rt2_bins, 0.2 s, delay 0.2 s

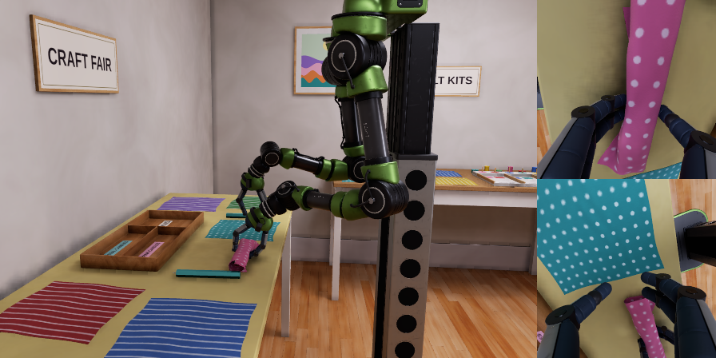R 400 -160 901, 0 1 -100, -97 26 0, 40, tips 0 -29 146, 12 28 147, -12 28 147. L 387 57 823, 29 0 -96, 96 -3 29, 39, tips 0 49 145, 12 -7 148, -12 -6 148. Base. Camera 232 1443 1326, 7 -98 -18, -100 -7 1

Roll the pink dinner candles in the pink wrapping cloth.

0 128 128 128 128 128 128 174 128 128 128 128 128 128 128 128 128 128 128 127 127 145 128 206 128 128 128 128 128 128 128 128 128 128 128 128
